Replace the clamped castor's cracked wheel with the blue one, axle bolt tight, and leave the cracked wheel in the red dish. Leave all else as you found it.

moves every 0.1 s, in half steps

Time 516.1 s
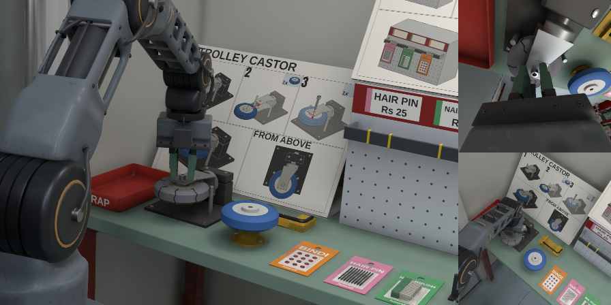C517 R488612578500600500600500498020e467525505

hold
hold
hold
hold
hold
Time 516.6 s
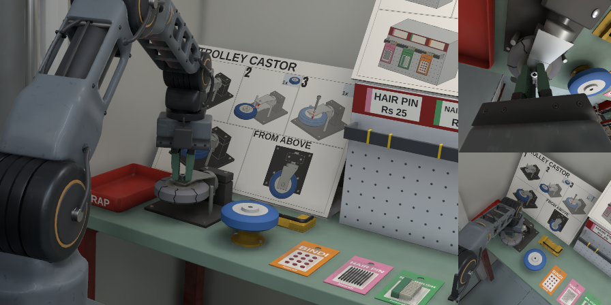C517 R488612578500600500600500498012e467525505

R500500500500454500500
R500500500499410499500
R500500500499388499500
R500500500500386500500
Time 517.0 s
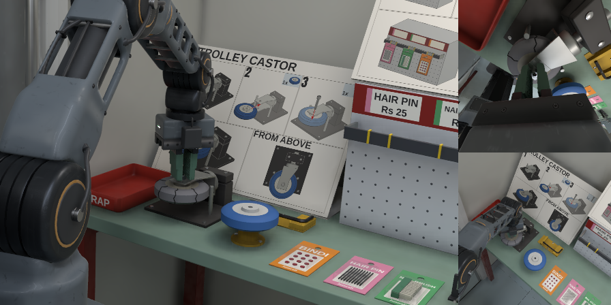C517 R488612578500600500588500548012e467526505

R500498500500386500500
R500498500501386499500
R500498500501386499500
R500498500499386499500
